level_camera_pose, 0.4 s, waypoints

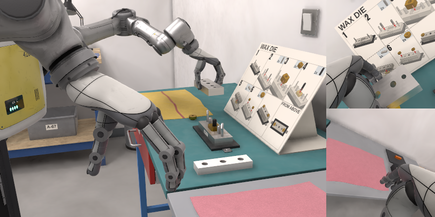R -51 226 424, 0 100 0, 96 0 -28, 104, tips 9 -10 133, 25 112 135, 7 113 135, -11 113 131. L 160 304 1209, 1 100 0, -97 1 -22, 52, tips 13 -16 134, 25 -84 135, 7 -84 135, -11 -85 131. Base. Camera 1278, -1 31 95, 100 4 0
R487556356500600500596500472104t500500500i500500500m500500500r500500500 L540576552501600500403501478052t500500500i500500500m500500500r500500500 B500500500

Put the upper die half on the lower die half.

L539576515500600500402500479037t503465491i499520496m500512497r500505499
